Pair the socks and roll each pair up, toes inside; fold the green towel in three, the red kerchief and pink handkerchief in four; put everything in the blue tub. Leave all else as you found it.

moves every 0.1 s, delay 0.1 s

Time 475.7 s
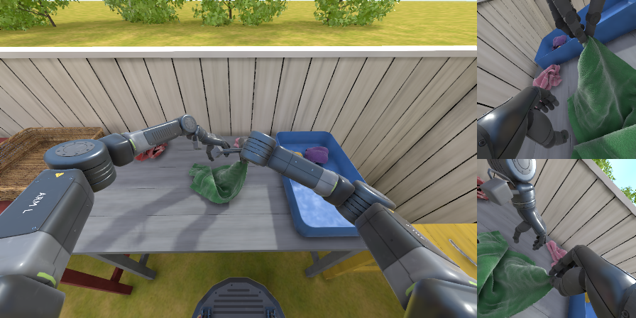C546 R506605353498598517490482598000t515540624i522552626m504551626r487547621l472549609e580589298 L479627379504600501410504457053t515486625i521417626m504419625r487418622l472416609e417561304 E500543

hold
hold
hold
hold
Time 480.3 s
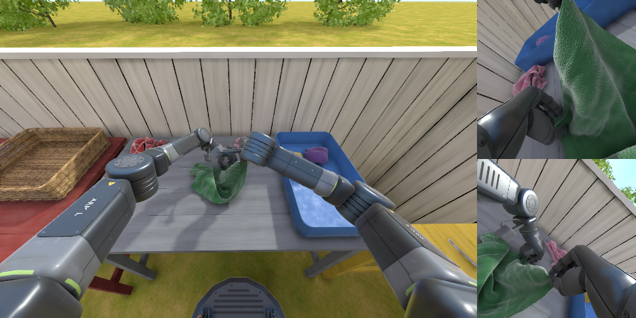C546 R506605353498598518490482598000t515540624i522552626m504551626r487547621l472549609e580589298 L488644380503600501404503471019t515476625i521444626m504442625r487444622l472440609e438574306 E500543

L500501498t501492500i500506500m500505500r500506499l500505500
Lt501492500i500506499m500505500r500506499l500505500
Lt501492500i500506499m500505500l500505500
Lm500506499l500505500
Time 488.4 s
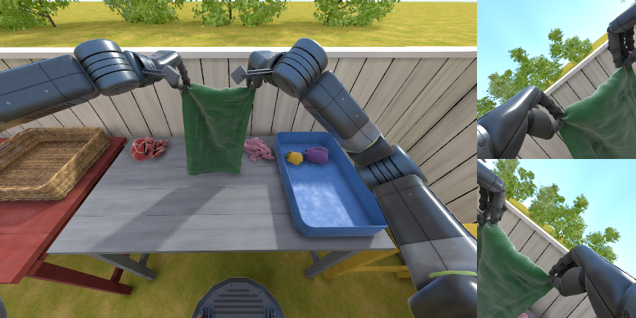C546 R510543373484580557479440577000t515540624i522553626m503551625r487547621l472549609e585565305 L460543373515580558480560422002t512465624i522448626m509448627r487453621l472451609e385531278 E500543

R494497519502500501500e492495504 L495496519502500500500e504498506
R494498520 L495497520e506498506
R496499520 L495499520e507498507
R495500520501500500500 L495501520
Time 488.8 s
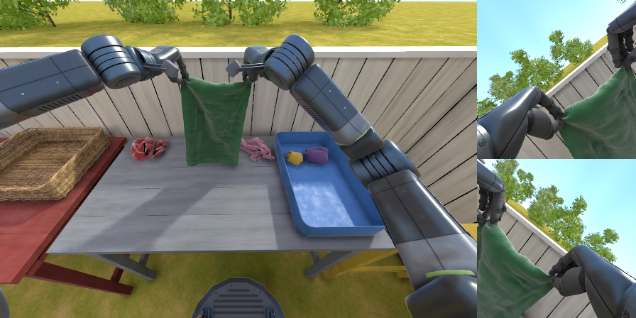C546 R508542382483579559479439576000t515540624i522553626m503551625r487547621l472549609e581563307 L457542382515579559480561424002t512465624i522448626m509448627r487453621l472451609e387531281 E500543

R496502520 L496502520
R496504519 L496503519
R498503515 L497503515
R499502510 L499502510
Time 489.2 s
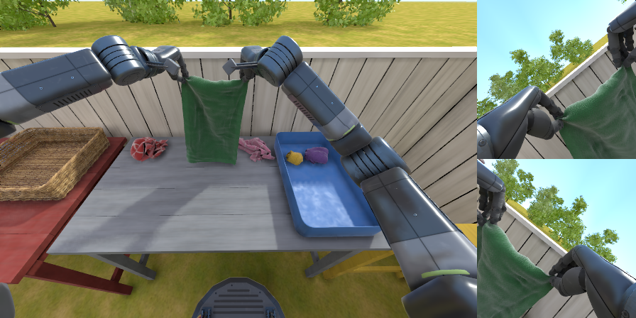C546 R505544391484579559479439576000t515540624i522553626m503551625r487547621l472549609e577562308 L455544390515579559480561424002t512465624i522448626m509448627r487453621l472451609e390531284 E500543

R500500504 L500500505
R501499501
L501498498501500500500
hold
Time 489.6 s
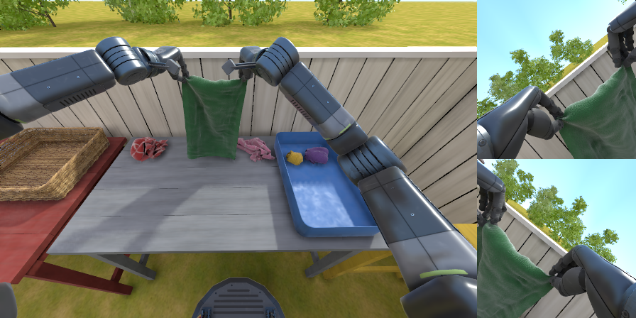C546 R505544393483579559479438576000t515540624i522553626m503551625r487547621l472549609e575562308 L455544393515579559480561424002t512465624i522448626m509448627r487453621l472451609e391532285 E500543

hold
hold
hold
hold
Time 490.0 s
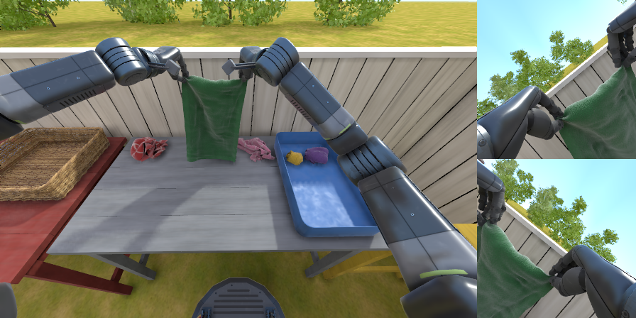C546 R505544393483579559479438576000t515540624i522553626m503551625r487547621l472549609e575562308 L455544393515579560480562424002t512465624i522448626m509448627r487453621l472451609e391532285 E500543

hold
hold
hold
hold
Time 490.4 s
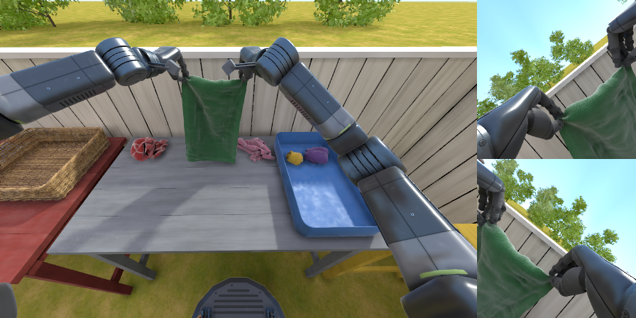C546 R505544393483579559479438576000t515540624i522553626m503551625r487547621l472549609e575562308 L455544392515579560480562424002t512465624i522448626m509448627r487453621l472451609e391532285 E500543

hold
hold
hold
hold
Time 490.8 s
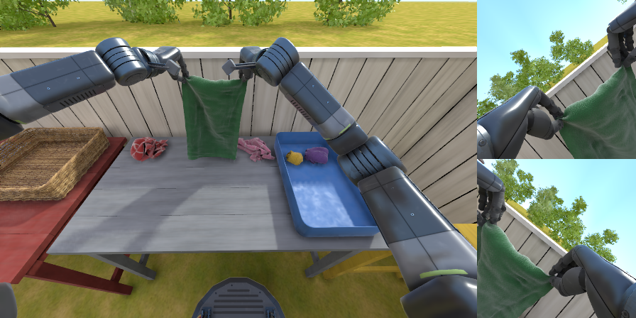C546 R505544393483579559479438576000t515540624i522553626m503551625r487547621l472549609e575562308 L455544392515579560480562424002t512465624i522448626m509448627r487453621l472451609e391532285 E500543

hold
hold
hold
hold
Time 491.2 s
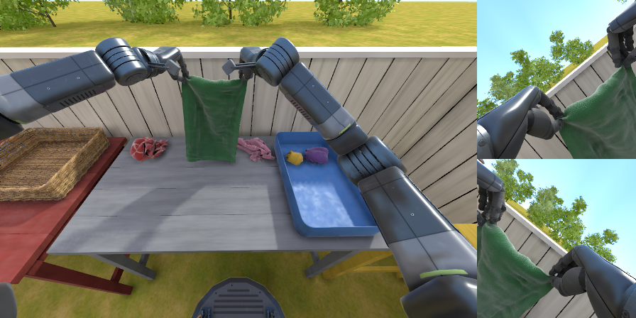C546 R505544393483579559479438576000t515540624i522553626m503551625r487547621l472549609e575562308 L455544392515579560480562424002t512465624i522448626m509448627r487453621l472451609e391532285 E500543

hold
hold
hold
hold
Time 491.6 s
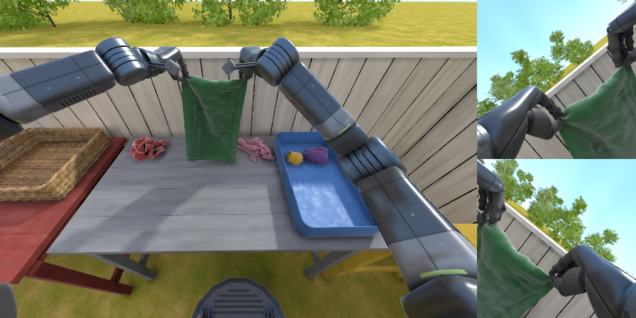C546 R505544393483579559479438576000t515540624i522553626m503551625r487547621l472549609e575562308 L455544392515579560480562424002t512465624i522448626m509448627r487453621l472451609e391532285 E500543

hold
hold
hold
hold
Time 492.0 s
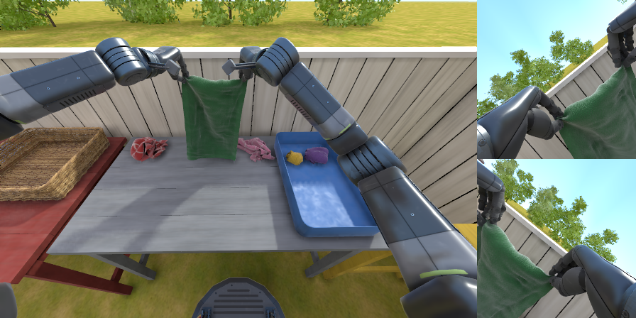C546 R505544393483579559479438576000t515540624i522553626m503551625r487547621l472549609e575562308 L455544392515579560480562424002t512465624i522448626m509448627r487453621l472451609e391532285 E500543

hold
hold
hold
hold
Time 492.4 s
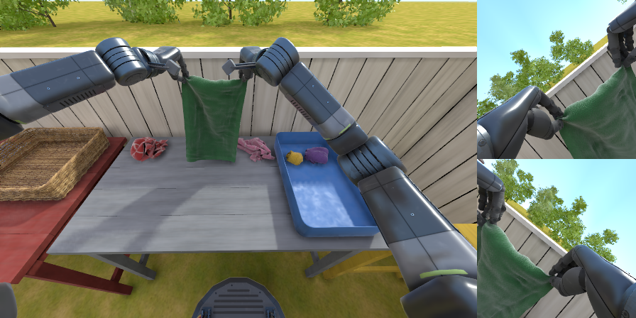C546 R505544393483579559479438576000t515540624i522553626m503551625r487547621l472549609e575562308 L455544392515579560480562424002t512465624i522448626m509448627r487453621l472451609e391532285 E500543

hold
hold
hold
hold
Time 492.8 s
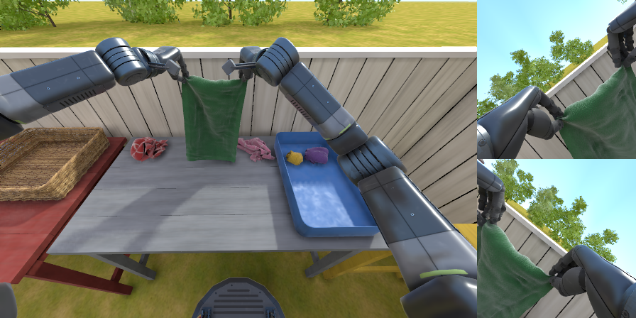C546 R505544393483579559479438576000t515540624i522553626m503551625r487547621l472549609e575562308 L455544392515579560480562424002t512465624i522448626m509448627r487453621l472451609e391532285 E500543

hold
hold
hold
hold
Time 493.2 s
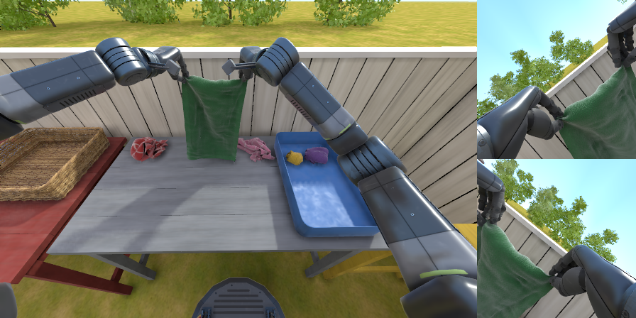C546 R505544393483579559479438576000t515540624i522553626m503551625r487547621l472549609e575562308 L455544392515579560480562424002t512465624i522448626m509448627r487453621l472451609e391532285 E500543

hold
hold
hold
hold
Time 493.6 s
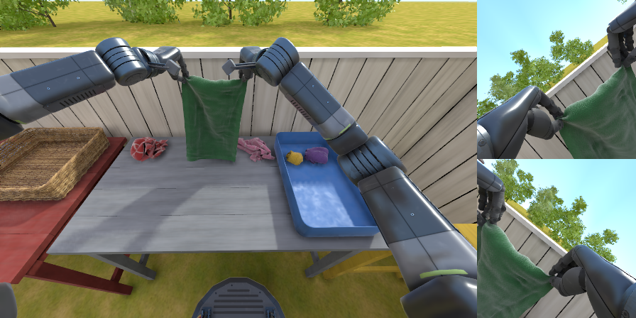C546 R505544393483579559479438576000t515540624i522553626m503551625r487547621l472549609e575562308 L455544392515579560480562424002t512465624i522448626m509448627r487453621l472451609e391532285 E500543

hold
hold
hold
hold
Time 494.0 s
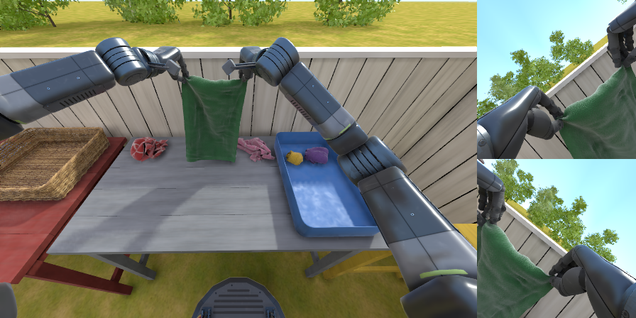C546 R505544393483579559479438576000t515540624i522553626m503551625r487547621l472549609e575562308 L455544392515579560480562424002t512465624i522448626m509448627r487453621l472451609e391532285 E500543

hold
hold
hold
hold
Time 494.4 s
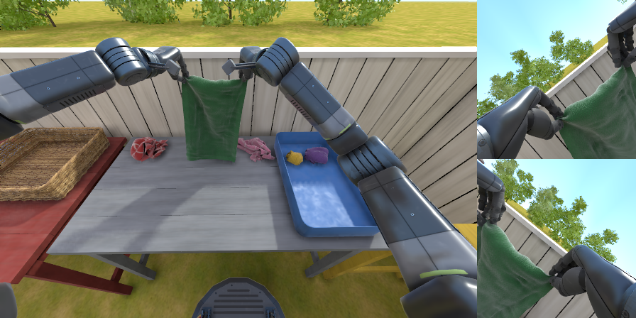C546 R505544393483579559479438576000t515540624i522553626m503551625r487547621l472549609e575562308 L455544392515579560480562424002t512465624i522448626m509448627r487453621l472451609e391532285 E500543

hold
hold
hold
R499496502 L501500503
R497493506 L500503507
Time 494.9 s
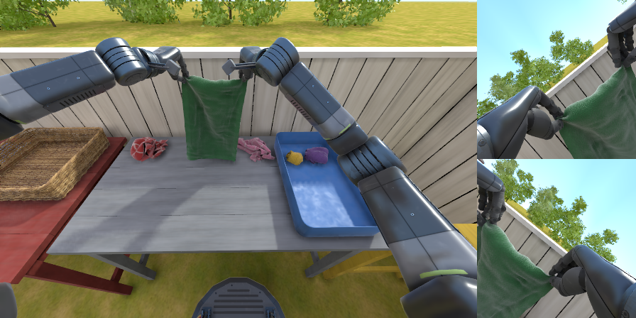C546 R505544393483579559479438576000t515540624i522553626m503551625r487547621l472549609e575562308 L455544392515579560480562424002t512465624i522448626m509448627r487453621l472451609e391532285 E500543

R493490512 L497508512
R491490515 L495511515500500499500
R490495514 L493514515
R491499510 L493517511500500500500
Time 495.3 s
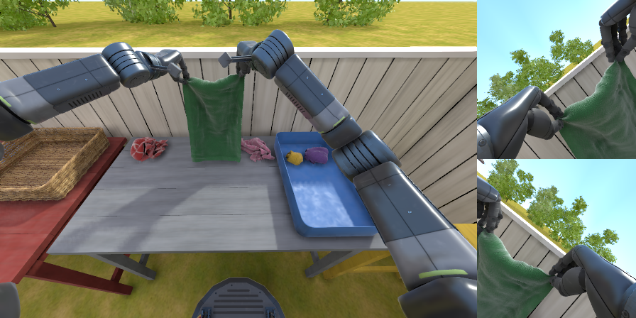C546 R502541398483579559479439576000t515540624i522553626m503551625r487547621l472549609e570559310 L453547397516579560480562424002t512465624i522448626m509448627r487453621l472451609e393534288 E500543

R494505502500500500500 L494517502
R497508494 L497516494
R500509485499500500500 L500512485499500500500e490506493
R501507478 L501508479e489502491
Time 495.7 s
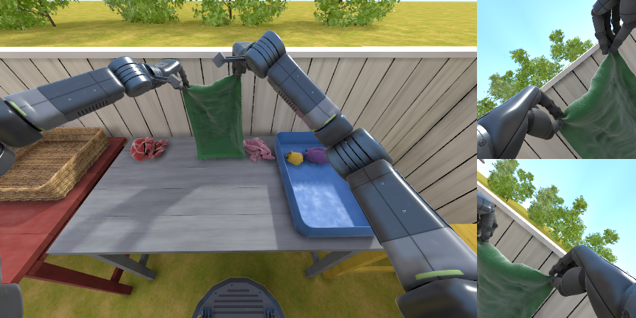C546 R499543400484579559479439576000t515540624i522553626m503551625r487547621l472549609e567559310 L450555399516579559480561424002t512465624i522448626m509448627r487453621l472451609e392538288 E500543

R502507475499500500500 L501506476499500501500
R501509475498500499500 L501507476498500501500
R501508476 L501508477
R501508477498500499500e509505497 L501508477498500500500
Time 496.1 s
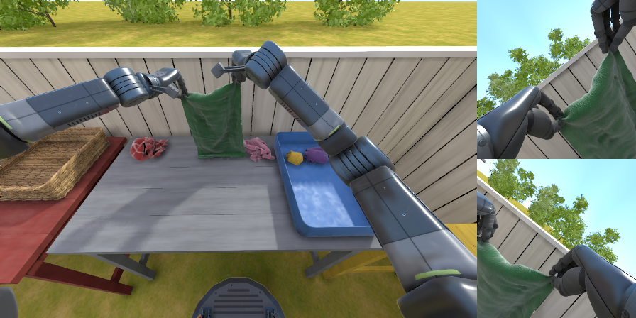C546 R499547391484580558479440577000t515540624i522553626m503551625r487547621l472549609e571563309 L450559391515580558480560422002t512465624i522448626m509448627r487453621l472451609e387539283 E500543

R501508477497500500500 L501508477497500501500
R501509476497500500500 L501508477497500501500
R501511477497499499500 L502510478497500501500
R501511478496499499500 L501512479497500501500
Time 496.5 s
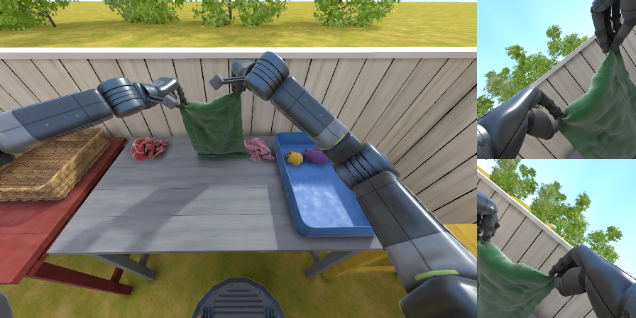C546 R499552381485582555479443579000t515540624i522553626m503551625r487547621l472549609e575567308 L450563381514582555479557420002t512465624i522449626m509448627r487453621l472451609e383541279 E500543

R501513479496500499500 L501513480496500501500
R501513480496500499500 L501513481496500501500
R501514481496500499500 L502514481496500501500
R501515481496500499500 L501515481496500501500
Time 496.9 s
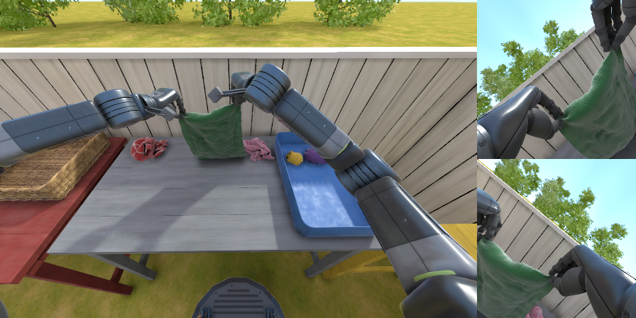C546 R499557373486585551477447582000t515540624i522553626m503551625r487547621l472549609e577570307 L450569373513585551479552417002t512465624i522449626m509448627r487453621l472451609e380543275 E500543

R501516481496500499500 L501516482496500501500e495500493
R501516482496500499500 L501516482496500501500
R501516483496500499500 L502516482496500501500
R501517482496500499500e504506498 L502517482496500501500
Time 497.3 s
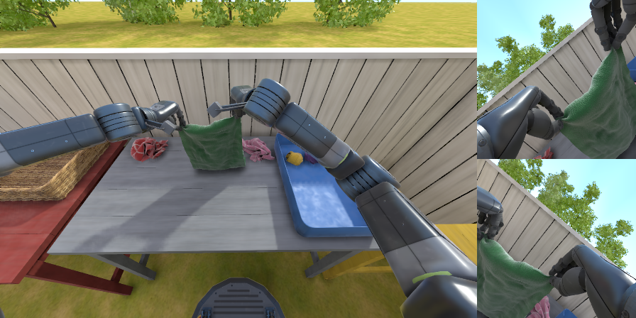C546 R499565365487588546476452585000t515540624i522553626m503551625r487547621l472549609e578574305 L451577366512588546478548415002t512465624i522449626m509448627r487453621l472451609e378544272 E500543

R501517482496500499500 L501516483496500501500
R501515482496500499500 L501516483495501501500
R500515482495500499500 L501515482495501502500
R501516482495500498500 L501515482495500502500
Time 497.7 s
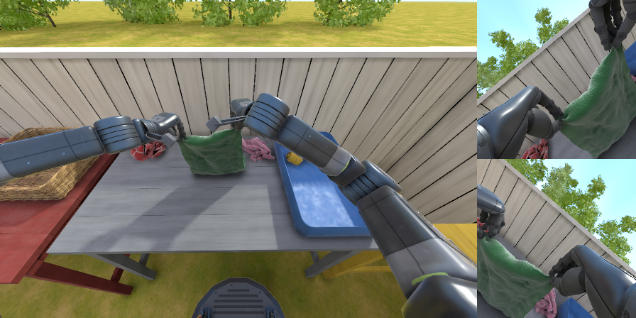C546 R499571359488590541476457587000t515540624i522553626m503551625r487547621l472549609e579577304 L451583359511590541478543412002t512465624i522449626m509448627r487453621l472451609e376546270 E500543

R501516481495500498500 L502516482495500502500
R501516482495500499500 L501516483495500501500
R501516482494500499500 L501516483495500501500
R501516482494500498500 L501516482495500502500
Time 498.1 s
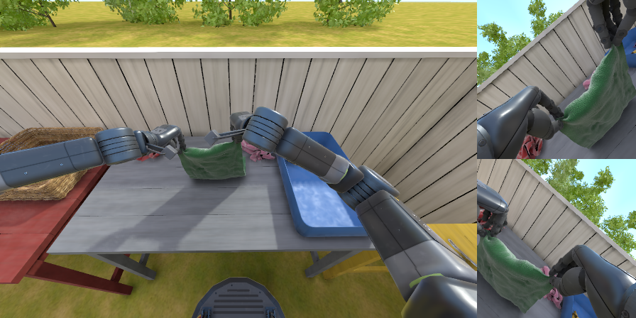C546 R499579350490593534475464590000t515540624i522553626m503551625r487547621l472549609e580581303 L451591351509594534476535409002t512466624i522449626m509448627r487453621l472451609e375548268 E500543

R500516482494500498500 L501516482494500502500e499499498
R500517482495500499500 L502516483494500501500
R501516482495500499500 L502516483495500501500
R501516483495500498500 L501516482495500502500
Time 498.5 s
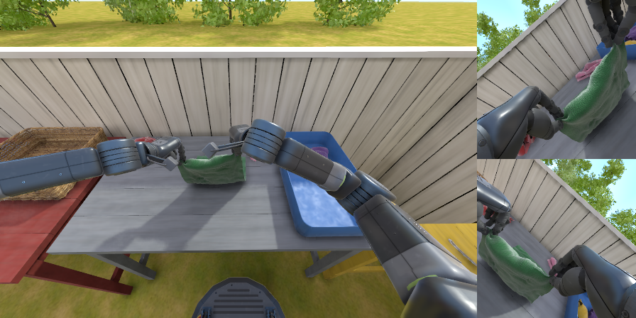C546 R499586343492596527474472593000t515540624i522553626m503551625r487547621l472549609e579584301 L451598344508596526476527407002t512466625i521450626m509448627r487453621l472451609e374548267 E500543

R501516483495500498500 L501516482495500502500
R501516483495500499500e501506496 L501516484495500502500
R501514485495500499500 L501513486496500501500
R501510489 L502509490497500501500
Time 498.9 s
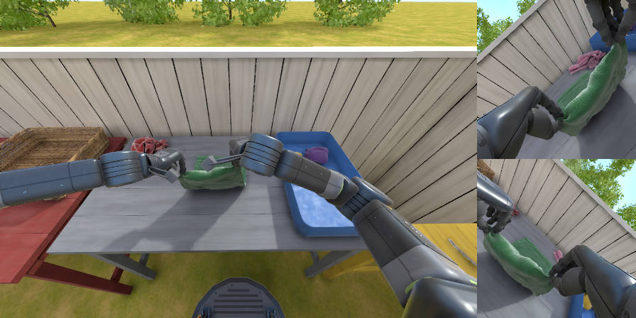C546 R499594336495598520474480594000t515540624i522552626m503551625r487547621l472549609e579588300 L451606337505598519475520405002t512466625i521450626m509448627r487453621l472451609e374550266 E500543

L501504494
R501500498499500500500 L501501497
R501499499
hold
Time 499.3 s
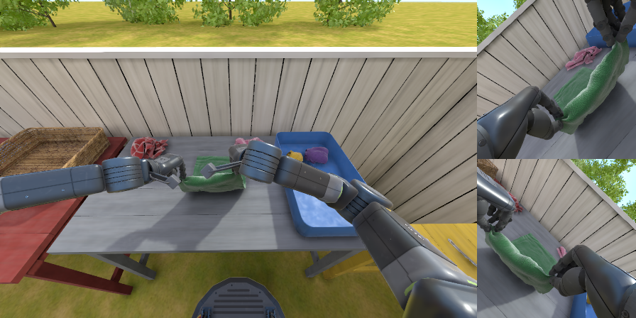C546 R499597333495598517474482595000t515540624i522552626m503551625r487547621l472549609e579589299 L451608334505598517475518405002t512466625i521450626m509448627r487453621l472451609e374551266 E500543

hold
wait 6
R502502496 L501502496499499500500
R504506493498501500500 L501506493497499501500
R505511489496502499500 L501511489496498501500
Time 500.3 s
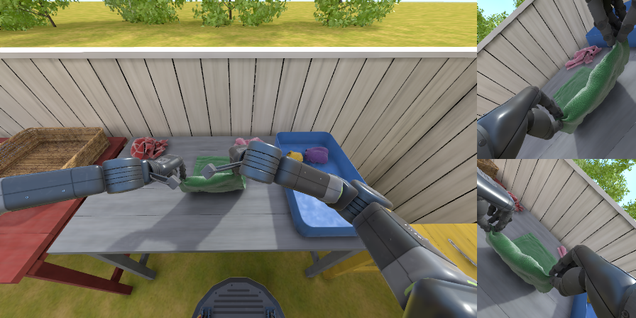C546 R500597332495599516474483595000t515540624i522552626m503551625r487547621l472549609e579589299 L451610333505599516476516404002t512466625i521450626m509448627r487453621l472451609e374551266 E500543

R506514488495502499500 L501514487495498502500
R506517488495502499500 L501516486494498502500
R506518489494502499500 L501517488494498502500
R506519490494502498500 L502518489494498501500
